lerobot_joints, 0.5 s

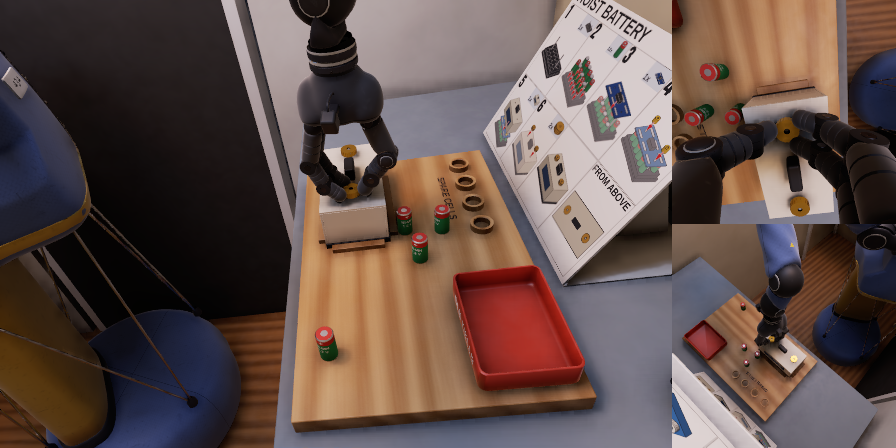R joints -11 126 2 125 -60 22 -3, 537 -541 123, 0 0 -100, -74 67 0, 13, tips 0 -18 176, 15 18 177, -15 17 177. Torso joints 538. Base. Camera 286 -1038 515, 30 71 -64, 86 -50 -15
{"j1.pos": -10.6, "j2.pos": 125.5, "j3.pos": 1.8, "j4.pos": 125.1, "j5.pos": -60.4, "j6.pos": 21.6, "j7.pos": -3.1, "grip.pos": 9, "thumb_x.pos": 0.0, "thumb_y.pos": -18.5, "thumb_z.pos": 175.7, "index_x.pos": 15.2, "index_y.pos": 17.6, "index_z.pos": 177.5, "middle_x.pos": -15.2, "middle_y.pos": 16.8, "middle_z.pos": 177.0, "t1.pos": 538.5, "forward.pos": 0.0, "left.pos": 0.0, "turn_left.pos": 0.0}

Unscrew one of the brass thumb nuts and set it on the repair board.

{"j1.pos": -11.0, "j2.pos": 128.9, "j3.pos": -0.5, "j4.pos": 125.5, "j5.pos": -56.0, "j6.pos": 22.3, "j7.pos": -58.2, "grip.pos": 0, "thumb_x.pos": 0.0, "thumb_y.pos": -12.7, "thumb_z.pos": 173.7, "index_x.pos": 15.2, "index_y.pos": 13.1, "index_z.pos": 176.2, "middle_x.pos": -15.2, "middle_y.pos": 13.4, "middle_z.pos": 176.1, "t1.pos": 538.4, "forward.pos": -0.1, "left.pos": 0.0, "turn_left.pos": 0.0}
